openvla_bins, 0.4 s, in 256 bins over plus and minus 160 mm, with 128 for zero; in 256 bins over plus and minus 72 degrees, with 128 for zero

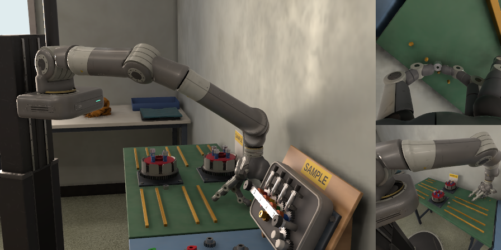R 213 266 1464, 1 98 22, -84 -11 53, 13, tips 0 -21 158, 30 125 157, 0 16 161, -30 125 157. Base. Camera 594, -1 -98 -22

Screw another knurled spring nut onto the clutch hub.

128 128 128 128 128 128 0 128 131 127 128 120 135 128 125 126 128 120 134 128 128 128
